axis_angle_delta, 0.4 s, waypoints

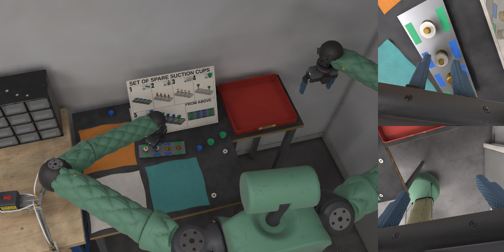R 600 -434 1269, 0 0 -100, 0 -100 0, 110. L 703 221 904, 0 0 -100, 71 -71 0, 34. Base. Camera -329 409 2602, 54 -18 -82, -26 -96 4

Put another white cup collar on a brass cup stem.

right position: 0.0 0.0 0.1
left position: -0.8 -3.2 2.3
base: 0.0 0.0 0.0
